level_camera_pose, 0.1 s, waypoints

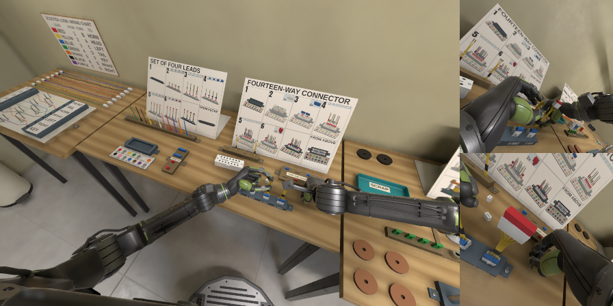R 270 603 312, 1 100 -1, 37 0 93, 4, tips 14 36 125, 24 55 126, 6 55 125, -10 40 59, -21 40 54. L 127 520 325, 97 2 -26, -26 25 -93, 14, tips 15 -32 125, 24 -61 125, 6 -61 125, -10 -40 65, -21 -39 59. Base. Head 6 49. Camera 1427, 0 75 66, 100 0 0
R568651328501600499537500593004t500500500i500500500m500500500r500500500l500500500 L532630331597502474474525407014t500500500i500500500m500500500r500500500l500500500 B500500500 E500500

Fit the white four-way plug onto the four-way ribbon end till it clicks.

R561630331502600500535499594000t501509497i499496498m500497499r499503498l500500499 L532630331597502474474524406013
